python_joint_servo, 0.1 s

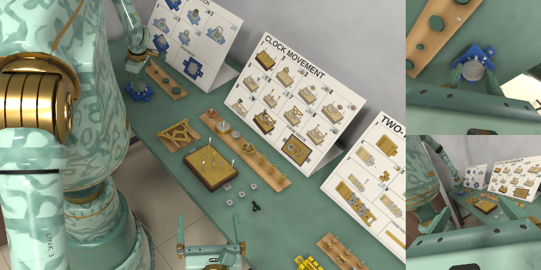R joints -2 51 -20 86 -66 90 -140, 318 -247 236, 6 100 -7, 100 -6 3, 110. L joints 20 80 -85 106 54 -41 -143, 168 444 43, 0 1 -100, -41 -91 0, 50. Torso joints 498. Base. Camera 197 -654 978, 14 66 -74, 99 -12 8
right.servo_j([-0.034, 0.897, -0.354, 1.507, -1.147, 1.578, -2.440])
right.gripper.move(0.110)
left.servo_j([0.352, 1.393, -1.486, 1.848, 0.951, -0.710, -2.492])
left.gripper.move(0.050)
torso.move(0.498)
base.move(0.000, 0.000, 0.000)

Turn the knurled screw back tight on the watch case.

left.servo_j([0.351, 1.393, -1.487, 1.849, 0.947, -0.708, -2.496])
left.gripper.move(0.072)
